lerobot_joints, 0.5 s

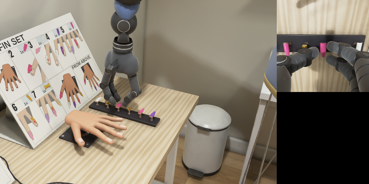R joints 119 28 -131 122 -56 6 -152, 644 -143 48, 3 -2 -100, 85 -52 4, 14, tips 0 -19 176, 15 17 177, -15 17 177. Torso joints 615. Base. Camera 671 779 599, -8 -87 -49, -100 7 4
{"j1.pos": 118.8, "j2.pos": 28.5, "j3.pos": -131.0, "j4.pos": 122.1, "j5.pos": -56.2, "j6.pos": 6.3, "j7.pos": -151.9, "grip.pos": 9, "thumb_x.pos": 0.0, "thumb_y.pos": -19.2, "thumb_z.pos": 175.6, "index_x.pos": 15.2, "index_y.pos": 16.9, "index_z.pos": 177.4, "middle_x.pos": -15.2, "middle_y.pos": 16.9, "middle_z.pos": 177.4, "t1.pos": 614.5, "forward.pos": 0.0, "left.pos": 0.0, "turn_left.pos": 0.0}

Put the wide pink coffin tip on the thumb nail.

{"j1.pos": 116.8, "j2.pos": 29.2, "j3.pos": -129.5, "j4.pos": 121.8, "j5.pos": -57.6, "j6.pos": 5.0, "j7.pos": -152.3, "grip.pos": 12, "thumb_x.pos": 0.0, "thumb_y.pos": -20.7, "thumb_z.pos": 176.4, "index_x.pos": 15.2, "index_y.pos": 19.5, "index_z.pos": 177.9, "middle_x.pos": -15.2, "middle_y.pos": 19.5, "middle_z.pos": 177.9, "t1.pos": 614.2, "forward.pos": -0.1, "left.pos": -0.1, "turn_left.pos": 0.0}
